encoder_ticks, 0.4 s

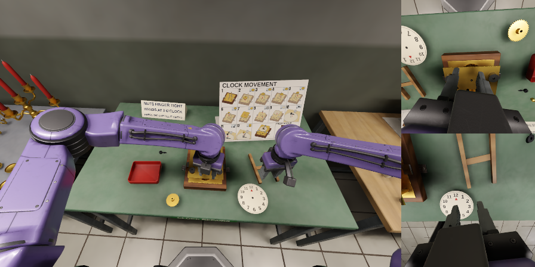R joints 115 66 51 125 -66 -84 74, 406 -254 125, 0 0 -100, 12 -99 0, 38. L joints 96 15 73 102 -61 -88 -85, 411 -27 124, 0 0 -100, 29 96 0, 38. Torso joints 804. Base. Head 0 50. Camera 128 0 695, 64 0 -77, 0 -100 0
3357,2797,2628,3472,1292,1087,2885,38,3143,2217,2884,3205,1351,1046,1077,38,804,0,0,2048,2048,2618

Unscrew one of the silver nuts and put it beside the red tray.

3394,2753,2630,3439,1351,1079,3109,38,3052,2341,2938,3223,1293,982,495,38,804,0,0,2048,2048,2617
